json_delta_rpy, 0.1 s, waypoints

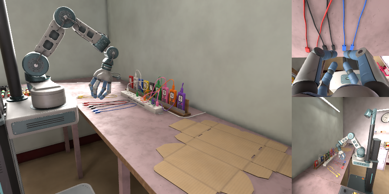R 329 129 89, -37 3 -93, -69 -67 25, 31, tips 0 -25 157, 26 0 158, 0 25 157, -25 0 158. Base. Camera -42 -921 416, 54 79 -30, 83 -56 1

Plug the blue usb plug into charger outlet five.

{"arm": {"position": {"x": -24.0, "y": -14.5, "z": -12.9}, "rotation": {"roll": -0.1, "pitch": 5.5, "yaw": 0.0}, "grip": 0.20, "thumb": {"thumb_x": 0.0, "thumb_y": -0.1, "thumb_z": 0.0}, "index": {"index_x": 0.9, "index_y": 0.0, "index_z": 0.1}, "middle": {"middle_x": 0.0, "middle_y": 0.2, "middle_z": 0.2}, "ring": {"ring_x": -0.3, "ring_y": 0.0, "ring_z": 0.1}}, "base": {"forward": -0.6, "left": 0.0, "turn_left": 0.0}}
